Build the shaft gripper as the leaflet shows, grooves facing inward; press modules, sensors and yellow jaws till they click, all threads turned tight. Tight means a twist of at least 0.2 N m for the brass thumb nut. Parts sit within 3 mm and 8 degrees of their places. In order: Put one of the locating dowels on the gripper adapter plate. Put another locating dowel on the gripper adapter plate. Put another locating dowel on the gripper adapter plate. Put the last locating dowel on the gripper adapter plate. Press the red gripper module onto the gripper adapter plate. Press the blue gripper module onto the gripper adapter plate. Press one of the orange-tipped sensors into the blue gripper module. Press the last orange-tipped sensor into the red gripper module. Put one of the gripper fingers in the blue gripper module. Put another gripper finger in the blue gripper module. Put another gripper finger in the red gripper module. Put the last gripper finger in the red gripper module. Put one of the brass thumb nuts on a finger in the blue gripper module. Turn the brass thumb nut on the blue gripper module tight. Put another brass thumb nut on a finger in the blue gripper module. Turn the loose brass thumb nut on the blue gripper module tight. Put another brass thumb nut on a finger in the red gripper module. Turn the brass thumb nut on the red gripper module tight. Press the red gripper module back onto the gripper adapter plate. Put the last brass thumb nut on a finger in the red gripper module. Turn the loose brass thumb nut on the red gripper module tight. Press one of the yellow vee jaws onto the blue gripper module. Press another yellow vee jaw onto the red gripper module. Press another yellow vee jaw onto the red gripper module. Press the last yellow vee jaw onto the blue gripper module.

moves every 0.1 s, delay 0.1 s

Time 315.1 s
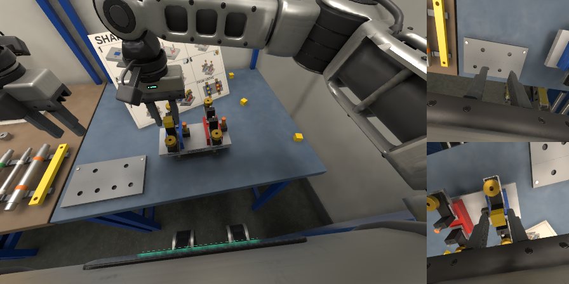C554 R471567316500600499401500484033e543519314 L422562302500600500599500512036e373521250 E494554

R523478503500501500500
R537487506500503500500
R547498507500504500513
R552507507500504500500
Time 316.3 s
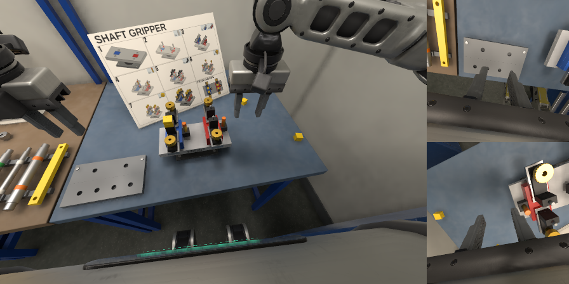C554 R525569323500600500400500497046e594524304 L422562302500600500599500512036e373521250 E494554

R550519506500503499500
R549520506500504499500
R549520507500504500500e529504468
R549521507500504500500e526501468
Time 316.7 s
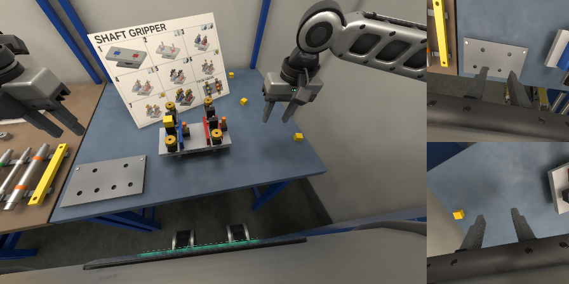C554 R547577325500600500400500503046e610528291 L422562302500600500599500512036e373521250 E494554

R548522507500504500500
R544523506500503499500
R539522505501503499500
R529521504
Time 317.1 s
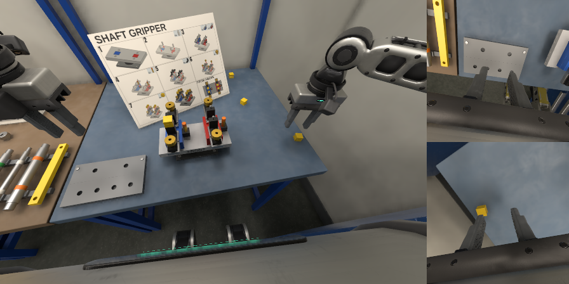C554 R569588328500600500400500508046e620530276 L422562302500600500599500512036e373521250 E494554

R519518503500501500500
R509511502500501500500
hold
hold
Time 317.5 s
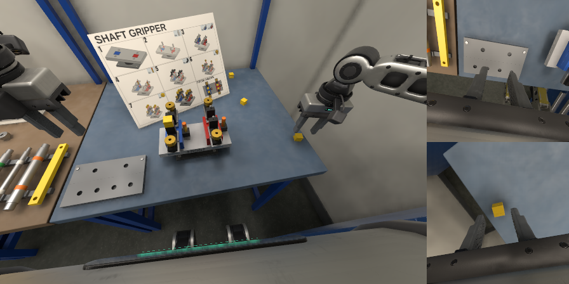C554 R576594330500600500401500511046e621531274 L422562302500600500599500512036e373521250 E494554

hold
hold
R499511500
R499522500
R499524500500501500500
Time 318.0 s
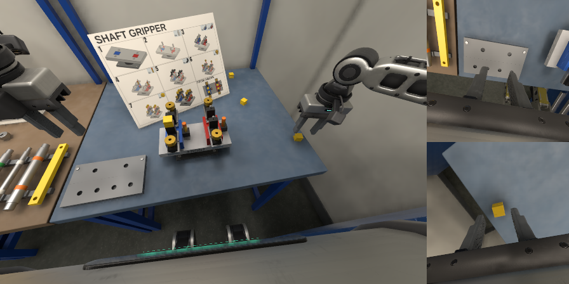C554 R576597330500600500401500511046e621532274 L422562302500600500599500512036e373521250 E494554

R499518501
R500510500
R500504500
hold
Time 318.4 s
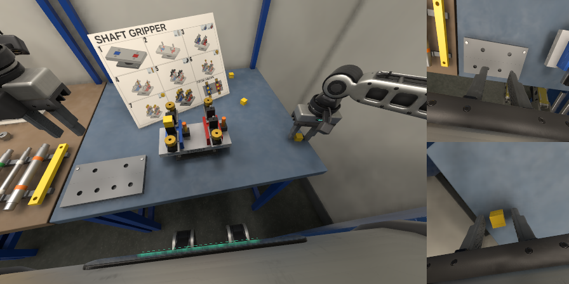C554 R576604330500600500401500511046e621534275 L422562302500600500599500512036e373521250 E494554

R500500500500500500460
R500500500500500500460
R500500500500500500460
R500500500500500500490
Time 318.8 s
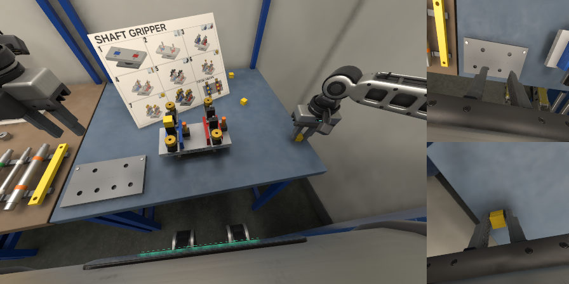C554 R576604330500600500401500511021e621534275 L422562302500600500599500512036e373521250 E494554

R500500500500500500490
R500500500500500500490
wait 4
R495488499500499500500
R488476498
R476470497500497500500
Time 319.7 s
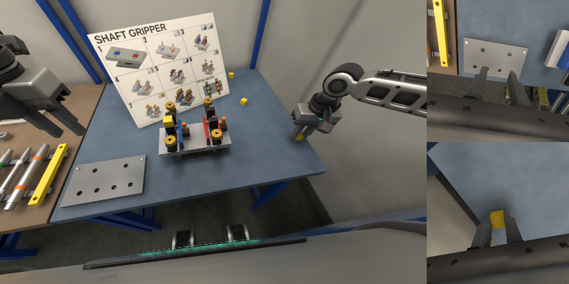C554 R573599329500600500401500511022e620533275 L422562302500600500599500512036e373521250 E494554

R465470496499496500500
R458470495499495500500e487492523
R456472494500495500500
R454473494500495500500
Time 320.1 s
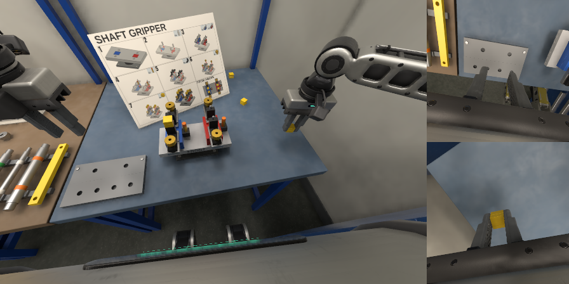C554 R557586327500600500400500504022e615530285 L422562302500600500599500512036e373521250 E494554

R453474494500495500500
R453476494500495500500
R453476494500495500500
R452476494500495501500
